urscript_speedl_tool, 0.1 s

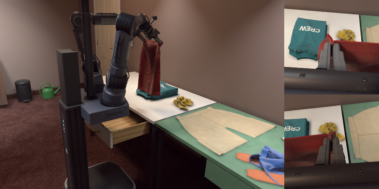R 124 163 1562, 63 65 43, 56 0 -83, 4. L 12 164 1726, 64 64 43, 56 0 -83, 4. Base. Camera 1491, 1 33 94, 100 -2 0

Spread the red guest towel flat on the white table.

speedl(in_tool([0.000, 0.000, 0.000, 0.00, 0.00, 0.00]), a=5) # right
rq_move(248) # right
speedl(in_tool([0.000, 0.000, 0.000, 0.00, 0.00, 0.00]), a=5) # left
rq_move(251) # left
set_base([0.000, 0.000, 0.00])
